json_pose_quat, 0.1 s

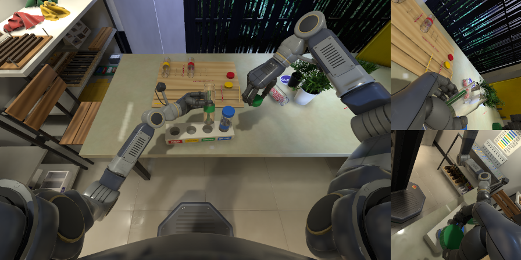R 500 -221 261, 0 0 -100, -42 91 0, 44, tips 16 13 125, 24 71 126, 6 72 126, -10 43 56, -22 42 51. L 541 -54 220, 6 -100 0, -92 -6 38, 41, tips 15 -18 124, 20 -74 126, 5 -74 126, -13 -75 121, -27 -71 110. Base. Head 0 57. Camera 104 -1 670, 54 0 -84, 0 -100 0
{"right": {"position": [0.500, -0.221, 0.261], "rotation": [0.002, -0.214, 0.977, 0.002], "gripper": 0.044, "thumb": [0.016, 0.013, 0.125], "index": [0.024, 0.071, 0.126], "middle": [0.006, 0.072, 0.126], "ring": [-0.010, 0.043, 0.056], "little": [-0.022, 0.042, 0.051]}, "left": {"position": [0.541, -0.054, 0.220], "rotation": [0.575, 0.600, -0.376, 0.410], "gripper": 0.041, "thumb": [0.015, -0.018, 0.124], "index": [0.020, -0.074, 0.126], "middle": [0.005, -0.074, 0.126], "ring": [-0.013, -0.075, 0.121], "little": [-0.027, -0.071, 0.110]}, "base": [0.000, 0.000, 0.000], "head": [0.000, 0.999]}

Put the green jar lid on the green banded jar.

{"right": {"gripper": 0.028, "thumb": [0.017, 0.042, 0.119], "index": [0.022, 0.057, 0.122], "middle": [0.006, 0.058, 0.121], "ring": [-0.010, 0.043, 0.055], "little": [-0.021, 0.042, 0.051]}, "left": {"position": [0.541, -0.054, 0.186], "rotation": [0.575, 0.601, -0.377, 0.409], "gripper": 0.026, "thumb": [0.016, -0.057, 0.110], "index": [0.021, -0.055, 0.121], "middle": [0.005, -0.062, 0.122], "ring": [-0.012, -0.069, 0.120], "little": [-0.028, -0.070, 0.109]}, "head": [-0.001, 0.997]}
